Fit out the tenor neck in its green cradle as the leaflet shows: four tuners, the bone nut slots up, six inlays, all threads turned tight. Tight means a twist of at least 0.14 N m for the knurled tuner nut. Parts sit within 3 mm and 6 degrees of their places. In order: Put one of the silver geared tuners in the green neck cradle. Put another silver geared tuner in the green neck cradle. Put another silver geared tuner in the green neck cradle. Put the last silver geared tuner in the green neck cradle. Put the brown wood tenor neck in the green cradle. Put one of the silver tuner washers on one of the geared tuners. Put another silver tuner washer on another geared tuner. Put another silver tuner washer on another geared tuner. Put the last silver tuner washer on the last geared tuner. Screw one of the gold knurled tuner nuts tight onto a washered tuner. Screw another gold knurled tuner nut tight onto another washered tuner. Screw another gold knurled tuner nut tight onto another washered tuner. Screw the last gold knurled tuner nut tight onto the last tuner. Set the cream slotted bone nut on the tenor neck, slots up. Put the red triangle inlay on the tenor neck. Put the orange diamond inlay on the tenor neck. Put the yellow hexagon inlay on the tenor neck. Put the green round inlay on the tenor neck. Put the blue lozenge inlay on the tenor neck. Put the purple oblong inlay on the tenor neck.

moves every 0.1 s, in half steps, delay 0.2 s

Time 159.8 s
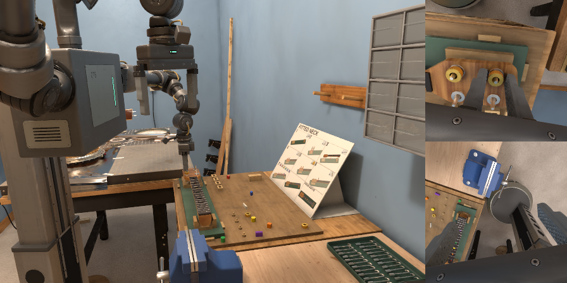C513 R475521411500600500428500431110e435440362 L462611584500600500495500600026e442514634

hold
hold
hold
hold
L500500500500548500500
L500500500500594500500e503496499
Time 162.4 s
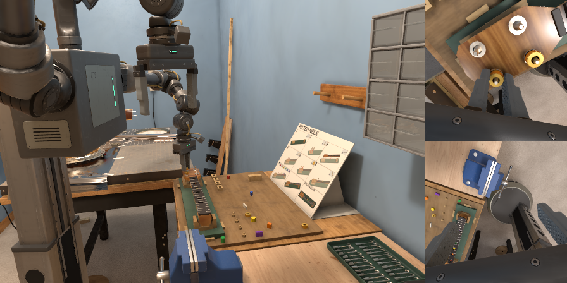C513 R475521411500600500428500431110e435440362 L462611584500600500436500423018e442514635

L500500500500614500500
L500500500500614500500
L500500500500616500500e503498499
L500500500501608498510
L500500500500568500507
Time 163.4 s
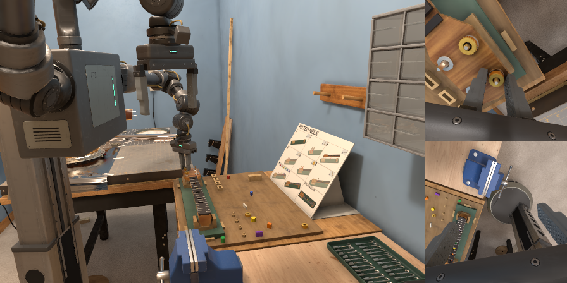C513 R475521411500600500428500431110e435440362 L462612584500600500423500563025e443514634

L500500500500406500500e502496501
L500500500500388500500
L500500500500386500500
L500500500500386500500
L500500500500384500500e501500498
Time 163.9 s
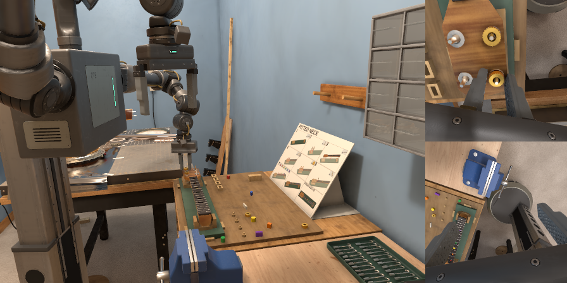C513 R475521411500600500428500431110e435440362 L462612584500600500400500505025e443514634

L500500500500386500500
L500500500500384500500
L500500500500386500500e499498502
L500500500500386500500
L500498500500384500500
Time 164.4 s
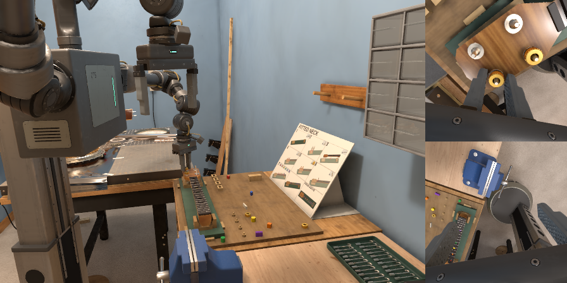C513 R475521411500600500428500431110e435440362 L462612584500600500446500416025e442514634

L498500499500386500500
L498500499500386500500e504496497
L500500500500384500500
L502498501500384500500
L500500500502386501500
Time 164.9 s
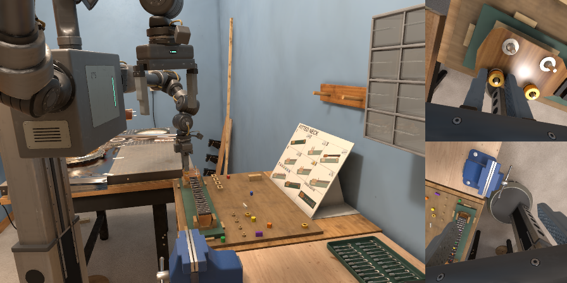C513 R475521411500600500428500431110e435440362 L462612584500600500546500411025e442514634

L498500499502386501500
L498500499500386500500e503496499
L500500500500384500500
L502500501500386500500
L500500500500386500500
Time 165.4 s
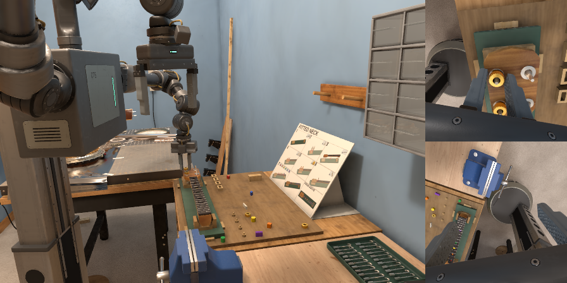C513 R475521411500600500428500431110e435440362 L462612584500600500600500496025e443514634

L500500500500384500500
L498500499500384500500e501496503
L500500500500384500500
L500498500500386500500
L500500500500394500500
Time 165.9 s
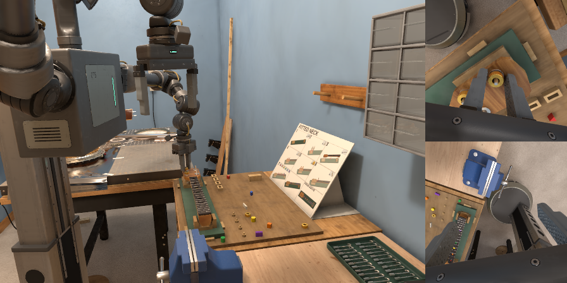C513 R475521411500600500428500431110e435440362 L462612584500600500553500585025e443514634

L500500500500432500500
L500500500500476500500
hold
L500500500500500500474
hold
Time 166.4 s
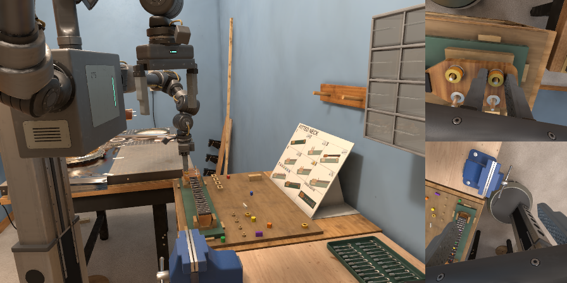C513 R475521411500600500428500431110e435440362 L462612584500600500495500600025e442514634

hold
hold
hold
hold
L500500500500540500500e503496499
L500500500500582500500
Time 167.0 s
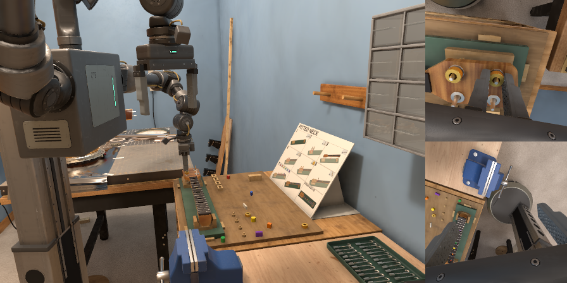C513 R475521411500600500428500431110e435440362 L462612584500600500495500600018e442514634

L500500500500598500500
L498500499500600500500
L498500499500600500500e502496501
L500500500500602500500
L500500500500602500500
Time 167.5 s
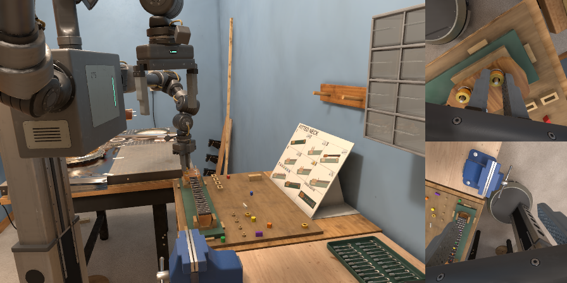C513 R475521411500600500428500431110e435440362 L462612584500600500564500577018e442514634

L500500500500600500500
L500500500500600500500
L500500500500602500500e504496497
L500500500500600500500
L500500500500600500500
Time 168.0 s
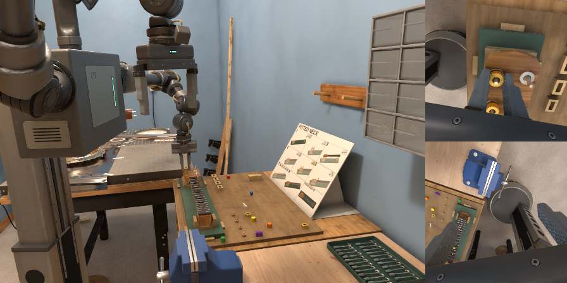C513 R475521411500600500428500431110e435440362 L462612584500600500600500496018e442514634

L500500500500600500500
L499500502500598500500
L500500500500584500500
L500500500500566500500e503496499
L500500500500556500500
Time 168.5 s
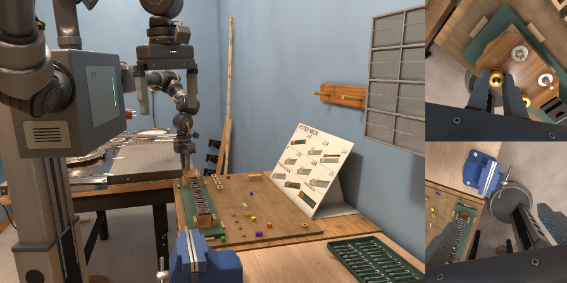C513 R475521411500600500428500431110e435440362 L462612584500600500559500419018e442514634

L500500500500556500500
L500500500500556500500
L500500500500556500500
L500500500500556500500
L500500500500554500500
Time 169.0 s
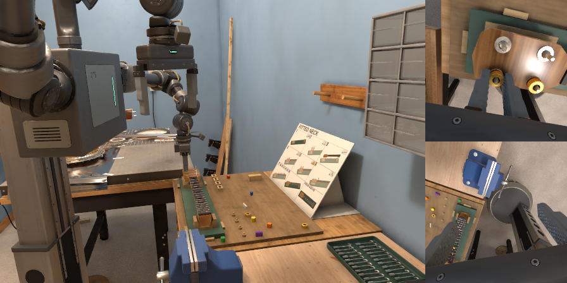C513 R475521411500600500428500431110e435440362 L462612584500600500510500400018e442514634

L500500500500554500500
L500500500500556500500e504492500
L500500500501556498500
L500500500500556500500
L500500500500556500500
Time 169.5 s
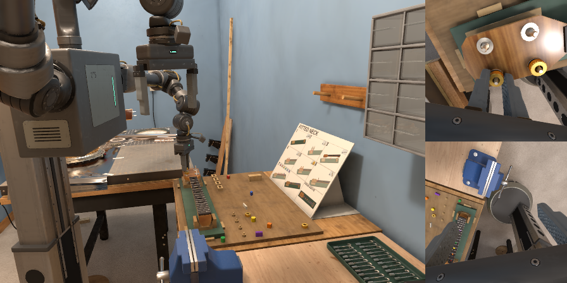C513 R475521411500600500428500431110e435440362 L462612584500600500460500408018e443514634

L500500500500554500500
L500500500500480500500
hold
hold
hold
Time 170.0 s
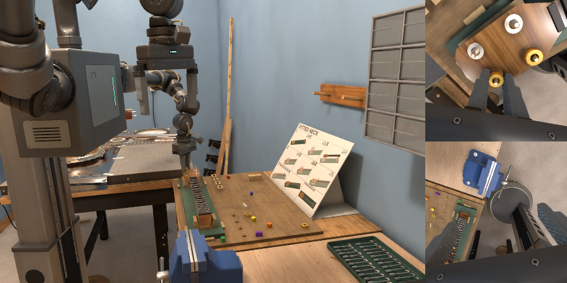C513 R475521411500600500428500431110e435440362 L462612584500600500445500417019e443514634

hold
L500500500500510500500
L500500500500522500500
L500500500500530500500
L500500500500532500500
L500500500500530500500
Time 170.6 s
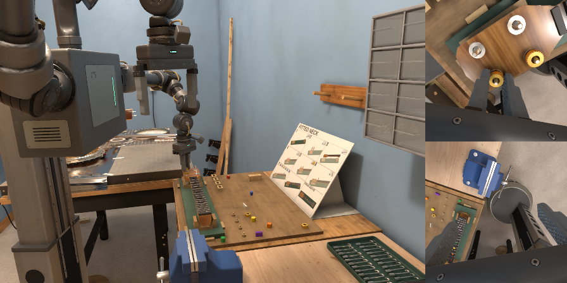C513 R475521411500600500428500431110e435440362 L462612584500600500440500420018e443514634

L500500500500528500500
L500500500500530500500
L500500500500530500500e502496501
L500500500500528500500
L500500500500528500500
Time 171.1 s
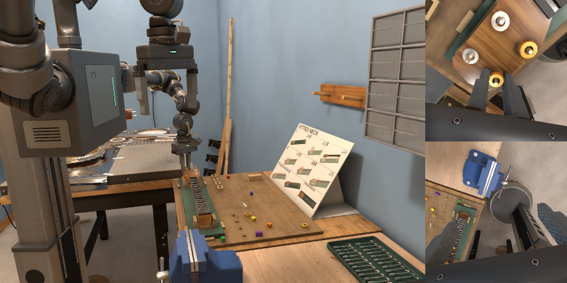C513 R475521411500600500428500431110e435440362 L462612584500600500421500439019e443514634

L500500500500528500500
L499500502500530500500
L499500502500530500500
L500500500500528500500
L500500500500518500500
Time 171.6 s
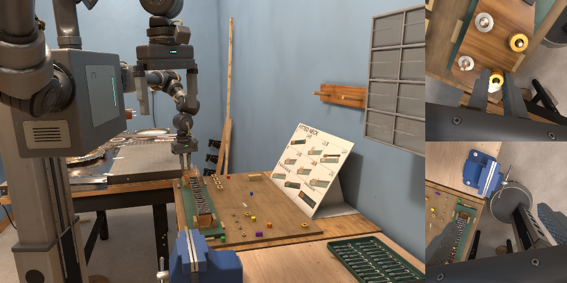C513 R475521411500600500428500431110e435440362 L462612584500600500408500461018e443514634

L500500500500508500510
L500500500500502500507
hold
hold
hold
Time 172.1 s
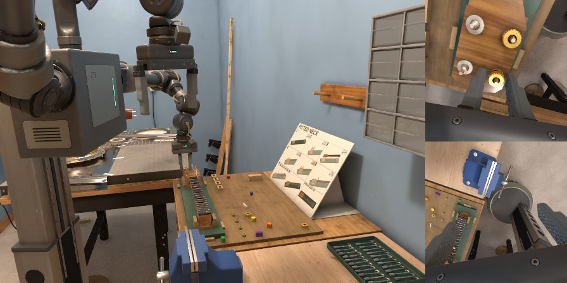C513 R475521411500600500428500431110e435440362 L462612584500600500404500474029e442514634

hold
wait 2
L500478500500498500500
L502452496500492500500
L513434482500476500500e518464495
L525430465500460500500
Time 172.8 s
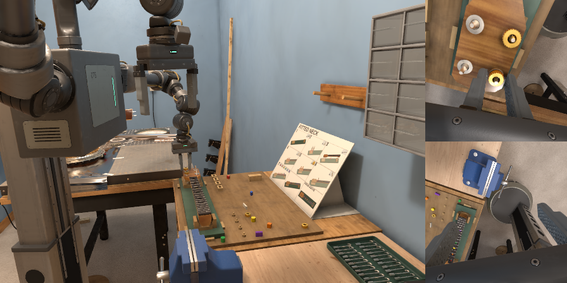C513 R475521411500600500428500431110e435440362 L462610584500600500404500473026e442514635

Re502500501 L542440442500448500500e576458460
L553458425502442501500e601458439
L560476418502440501500e608466425
L564488415500440500500e597480419
L563498412498442499500e588490415
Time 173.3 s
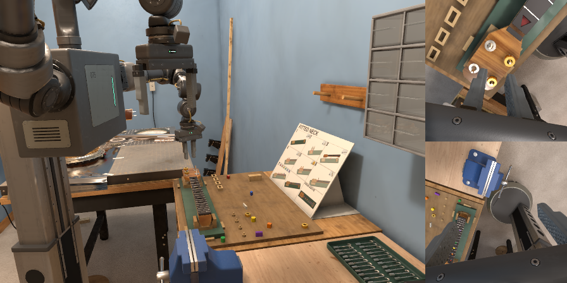C513 R475520411500600500427500431110e435440362 L470595573500600500420500440026e456503627

L562506414498444499500
L562512414500446500500
L563518412500446500500
L566522411498446499500
L562526414498446499500
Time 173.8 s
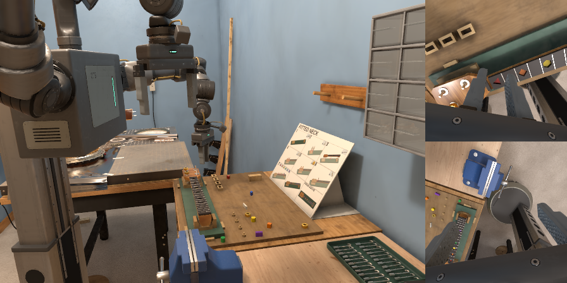C513 R475521411500600500428500431110e435440362 L487595551500600500460500408026e479501605

L561528416500446500500
L561532416501448498500
L561536416501448498500e532532407
L560540420499446497500e527532409
Re500498500 L559546421498446499500
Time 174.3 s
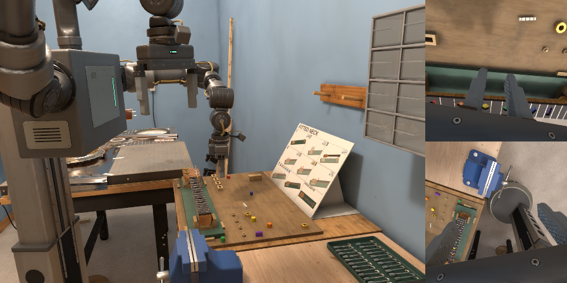C513 R475521411500600500428500431110e435440362 L504602528500600500509500400026e492508581

L557550425500446500500
L552556431501444498500
L542562442501448498500
L531554462499458497500
L518544480499470497500
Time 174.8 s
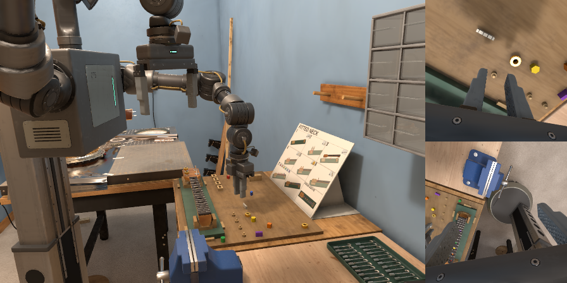C513 R475521411500600500428500431110e435440362 L518613508499600500551501414026e497519556

L507526494499484497500
L501508503500494500500
hold
hold
hold
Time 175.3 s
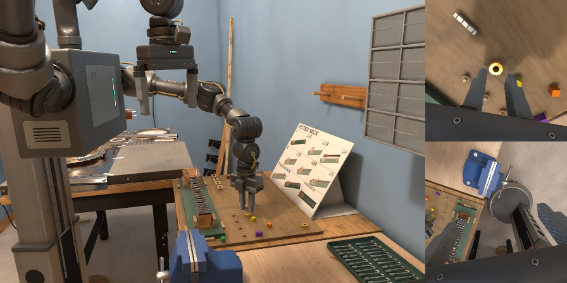C513 R475521411500600500428500431110e435440362 L523624501500600500574500433026e495527547

L502510501
L504522506501500498500
L502528505
L501526503
L500516500
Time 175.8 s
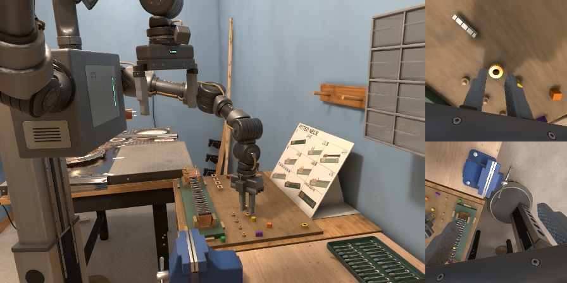C513 R475521411500600500428500431110e435440362 L523626502500600500574500433026e495528547

hold
hold
L499500502500500500474
hold
hold
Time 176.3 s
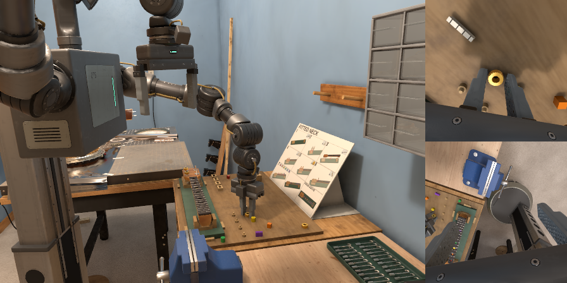C513 R475521411500600500428500431110e435440362 L524629502500600500574500433026e495530546

hold
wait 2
L498478504500492500500
L494454508500480500500
L485438524500464500500
L472436542500450500500
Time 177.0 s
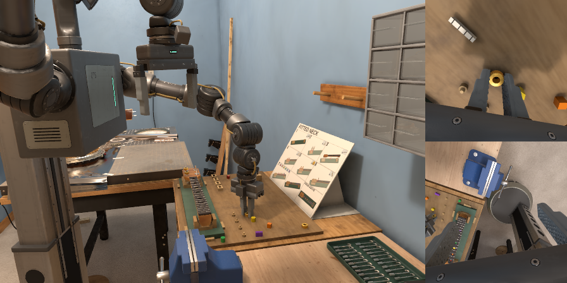C513 R475521411500600500428500431110e435440362 L523628502500600500575500434018e495530547

L462440557498442499500e501454582
L453450568499440502500e498440585
L448462573499440502500e491456582
L447468577499438502500e484464581
L447476577499440502500e479468583
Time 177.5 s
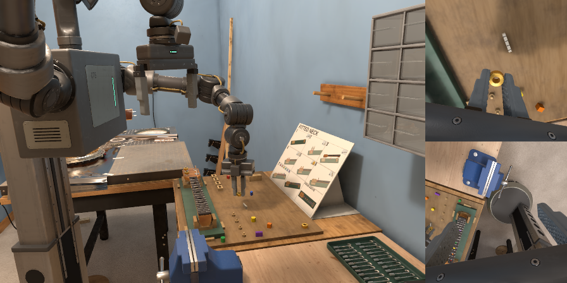C513 R475521411500600500428500431110e435440362 L516613514501600500596499473018e495519565

L444482578499440502500
L446484578499440502500e469482580
L447486581499440502500e465472579
L445490580501442503500
L444492578501440503500
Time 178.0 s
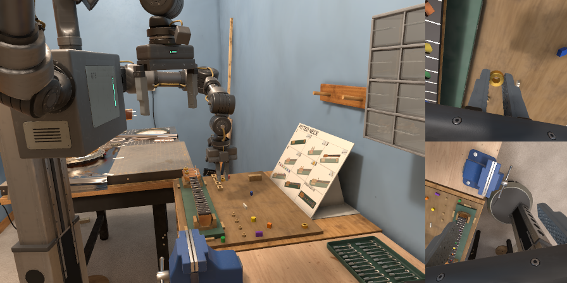C513 R475521411500600500427500431110e435440362 L502606534501600500596499528018e489512588

L447492577500440500500
L446496578500438500500
L446498578500438500500
L447500577499436502500
L452502570499434502500e435496560
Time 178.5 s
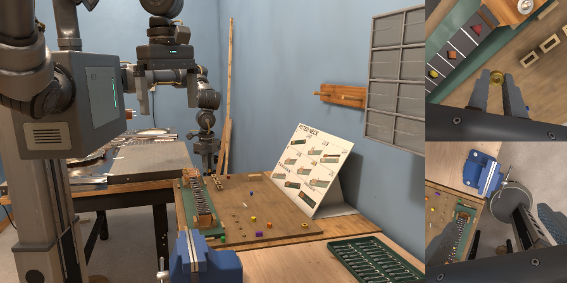C513 R475521411500600500428500431110e435440362 L489604553501600500571499570018e476510609

L459504560500436500500
L473506538502450501500
L487510518502468501500
L497506505500486500500
L500502500500496500500
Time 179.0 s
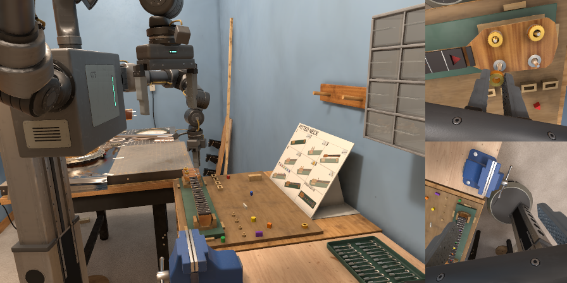C513 R475521411500600500428500431110e435440362 L476605571501600500520500598018e460510624

hold
hold
L500500500
hold
hold
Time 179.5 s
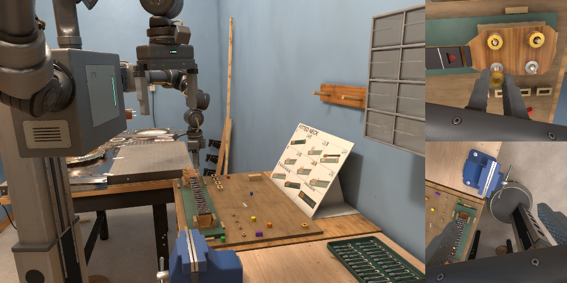C513 R475521411500600500428500431110e435440362 L475606572500600500511500599018e460511624

L500502500
L500506500
L499508502
L500510500
L500510500
L500510500
L500510500
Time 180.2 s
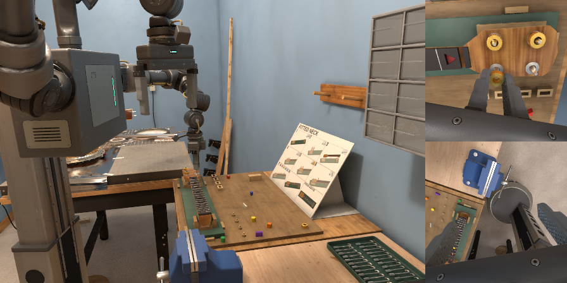C513 R475521411500600500428500431110e435440362 L475607572500600500511500599018e460512624

L498510499
L498510499
L500510500
hold
L500502500
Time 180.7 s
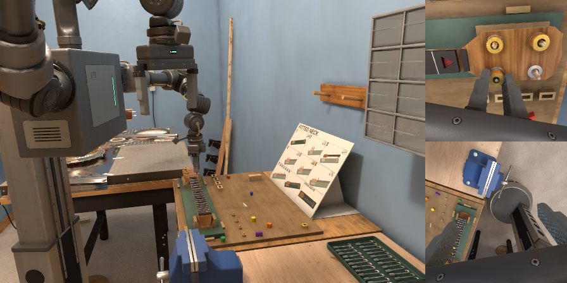C513 R475521411500600500428500431110e435440362 L475610572500600500511500599018e460513624

L500500500
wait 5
L500500500500546500500
L500500500500592500500
L500500500500614500500
L500500500500614500500e502494501
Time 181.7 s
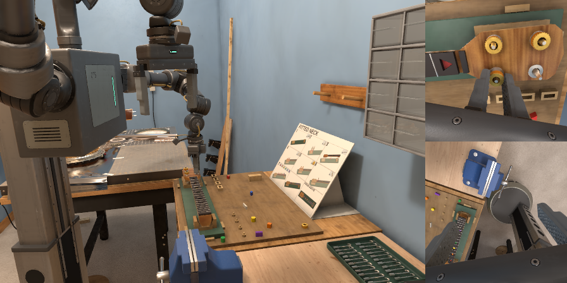C513 R475521411500600500428500431110e435440362 L476611572500600500522500597018e460514624

L500500500500614500500
L500500500500614500500
L500500500501614498500
L500500500501614498500e503494499
L500500500500614500500
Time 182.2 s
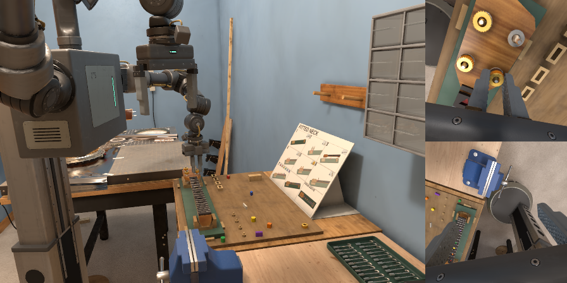C513 R475521411500600500428500431110e435440362 L475611572500600500595500530018e460514624

L502500501500614500500
L502500501500616500500
L502500501501614498500e501498498
L500500500501614498500
L500500500501616498500
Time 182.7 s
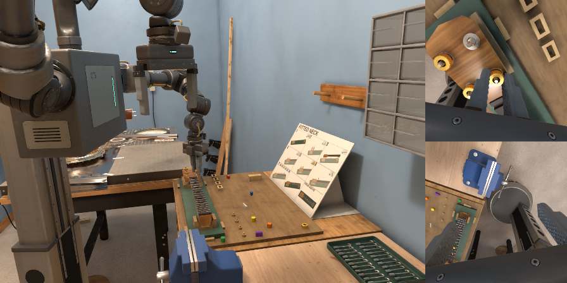C513 R475521411500600500428500431110e435440362 L475611572500600500574500433018e460513624

L500500500500614500500e504492497
L502500501500616500500
L502500501500614500500
L500500500500614500500
L500500500500614500500
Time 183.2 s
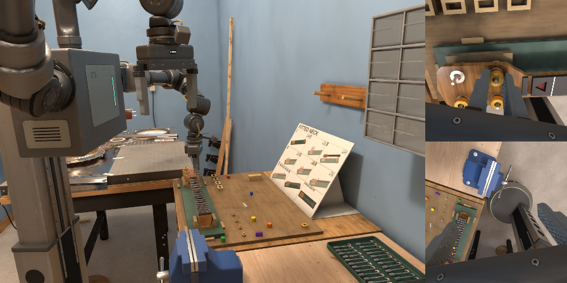C513 R475521411500600500428500431110e435440362 L475611573500600500479500402018e461512623

L500500500500616500500e503494499
L501500498500616500500
L501500498501614498500
L501500498501614498500
L500500500500614500500e501498498
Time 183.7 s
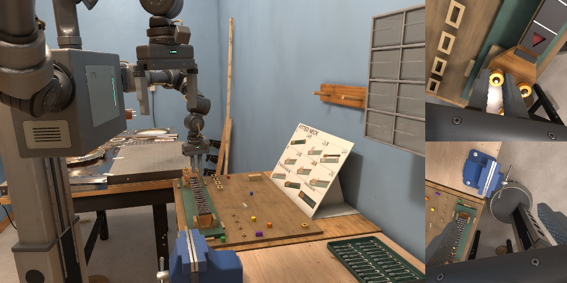C513 R475521411500600500428500431110e435440362 L475611573500600500408500460018e461512623

L500502500500616500500
L500502500500608500510
L500500500500570500507e502498496
hold
L500500500500504500500
